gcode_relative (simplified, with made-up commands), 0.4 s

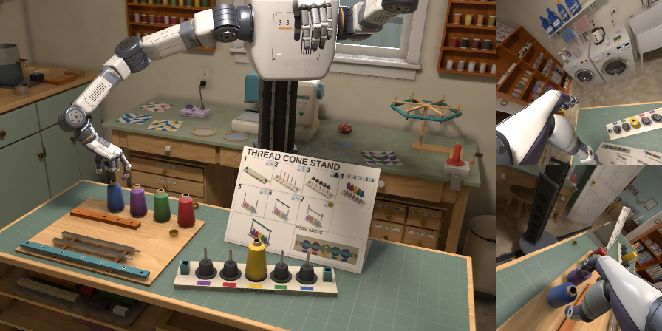R 185 -611 137, 0 0 -100, 16 99 0, 62, tips 15 8 125, 24 85 126, 6 85 125, -10 40 66, -21 39 60. L 558 -96 635, 0 0 -100, -100 0 0, 96, tips 15 12 123, 21 -106 124, 4 -106 125, -13 -107 122, -28 -104 102. Base. Camera 1734 -419 840, -90 15 -40, 16 99 2

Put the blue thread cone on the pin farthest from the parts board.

T1 G91 G1 X0.7 Y0.3 Z-25.2 A0.0 B0.0 C0.0 S54.4
T1 M100 (thumb) -0.1 2.2 0.1
T1 M100 (index) 0.0 -4.2 0.0
T1 M100 (middle) 0.0 -5.2 0.0
